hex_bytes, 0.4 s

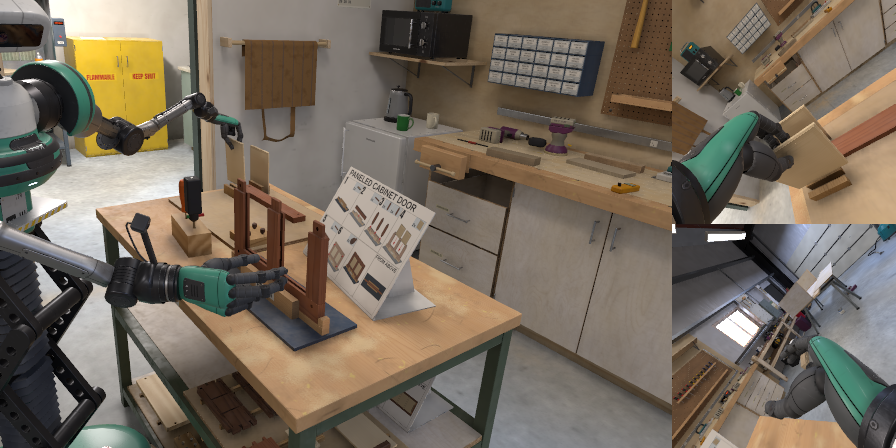R -93 402 808, 79 0 61, 61 -5 -79, 71, tips 15 4 125, 24 90 125, 6 89 125, -10 40 66, -21 39 60. L -350 489 1988, 17 98 14, -77 22 -60, 6, tips 14 -37 124, 25 -57 125, 3 -57 125, -10 -43 56, -22 -42 51. Base. Camera 700, 2 37 93, 100 -6 0

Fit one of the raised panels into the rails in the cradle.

80080080080080080043E800800800800800800800800800800800800800800800B147A76057F48047FDFFF8008008008008008007F88107F2800800800800800800800800800
